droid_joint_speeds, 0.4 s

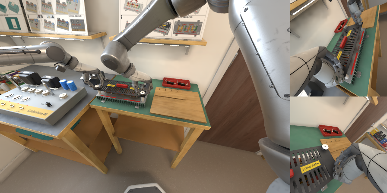R joints 134 24 -124 89 -60 83 -39, 548 -24 96, 1 1 -100, 25 -97 -1, 17, tips 16 34 134, 26 68 135, 7 68 135, -11 46 60. L joints 96 78 -87 111 113 -47 -13, 632 238 95, 0 1 -100, -50 87 1, 17, tips 16 -34 134, 26 -67 136, 7 -68 135, -11 -47 60. Torso joints 563. Base. Head -5 41. Camera 140 -5 420, 75 -6 -65, -8 -100 0

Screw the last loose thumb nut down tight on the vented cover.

[0.01, 0.00, -0.01, -0.02, 0.03, 0.03, 0.03, 0.82, -0.003, -0.037, 0.011, 0.004, 0.023, 0.004, 0.001, 0.024, 0.007, 0.000, 0.000, 0.000, -0.01, 0.00, 0.03, -0.01, 0.05, -0.02, -0.07, 0.81, -0.003, 0.041, 0.014, 0.005, -0.026, 0.007, 0.001, -0.021, 0.008, 0.000, 0.000, 0.000, 0.000, 0.000, 0.000, 0.000, 0.00, 0.00]
